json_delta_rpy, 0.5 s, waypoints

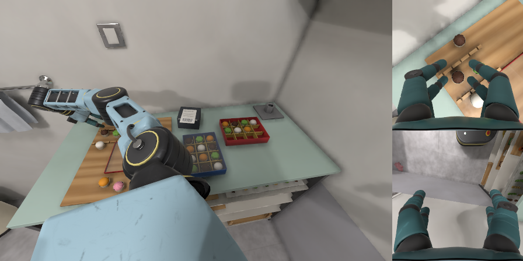R 484 -204 244, 0 0 -100, 0 100 0, 112, tips 19 -66 131, 19 66 131, -19 66 131, -19 -66 131. L -175 749 101, 42 35 -84, 63 -77 0, 38, tips 19 27 131, 19 -27 131, -19 -27 131, -19 27 131. Base. Head 70 44. Camera 80 79 559, 25 67 -70, 94 -35 0

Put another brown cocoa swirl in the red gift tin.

{"right": {"position": {"x": -0.2, "y": -0.1, "z": 0.1}, "rotation": {"roll": 0.0, "pitch": -0.1, "yaw": 0.0}}, "left": {"position": {"x": -0.1, "y": 0.2, "z": -21.6}, "rotation": {"roll": -0.1, "pitch": -0.3, "yaw": 0.6}, "grip": 0.40, "thumb": {"thumb_x": 0.0, "thumb_y": 3.0, "thumb_z": 0.0}, "index": {"index_x": 0.0, "index_y": -4.0, "index_z": 0.0}, "middle": {"middle_x": 0.0, "middle_y": -4.0, "middle_z": 0.0}, "ring": {"ring_x": 0.0, "ring_y": 3.0, "ring_z": 0.0}}, "head": {"pan": -0.1, "tilt": 0.0}}
